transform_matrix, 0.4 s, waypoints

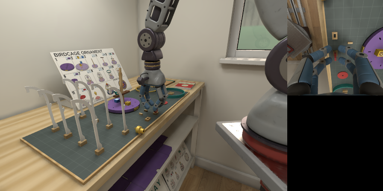R 574 -281 859, -3 -4 -100, 81 -59 0, 16, tips 19 -16 147, 18 16 147, -18 17 146, -18 -16 146. Base. Camera 641 311 1105, -4 -94 -33, -100 5 -2
matrix: 0.590 0.807 -0.029 0.574 0.806 -0.591 -0.043 -0.281 -0.052 0.002 -0.999 0.859; gripper: 0.016; thumb: 0.019 -0.016 0.147; index: 0.018 0.016 0.147; middle: -0.018 0.017 0.146; ring: -0.018 -0.016 0.146
base: 0.000 0.000 0.000

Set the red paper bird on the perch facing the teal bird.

matrix: 0.583 0.812 -0.029 0.574 0.811 -0.584 -0.043 -0.282 -0.052 0.002 -0.999 0.833; index: 0.018 0.015 0.147; ring: -0.018 -0.016 0.147
